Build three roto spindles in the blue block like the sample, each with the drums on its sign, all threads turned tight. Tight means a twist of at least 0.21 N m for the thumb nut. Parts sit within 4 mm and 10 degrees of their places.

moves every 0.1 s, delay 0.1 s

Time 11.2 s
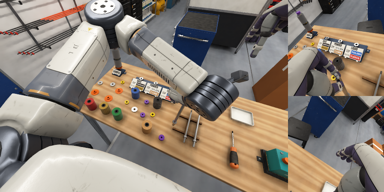C551 R592548343500600500543500590096t515488623i521606624m504606625r487607622l472604602e623538260 L541591319529595512541500409000t514465624i516444625m507455563r490457555l478458551e476531339 E525551

L475495542501489498500e464485502
L474497543501489498500e463499505
L474498544502488498500e464503505
L475498543502488498500e467504503
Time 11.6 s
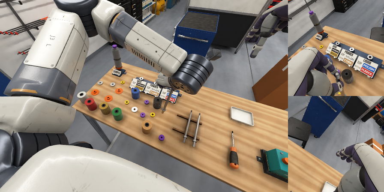C551 R592548343500600500543500590096t515488623i521606624m504606625r487607622l472604602e623538260 L531589337529594519555500417000t514465624i516444625m507455563r490457555l478458551e461523339 E525551

L475498543502488498500e469504502
L475498543502488498500e471504501
L475498542502488498500e474505500
L474498543502488498500e476505499
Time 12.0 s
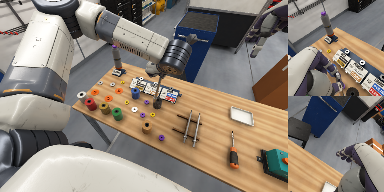C551 R592548343500600500543500590096t515488623i521606624m504606625r487607622l472604602e623538260 L520589355528592526569500428000t514465624i516444625m507455563r490457555l478458551e448525340 E525551

L474498544503488498500e478506499
L475498544503488498500e482506499
L475498543503488499500t504485495i503514495e485505499
L475500542503488499500
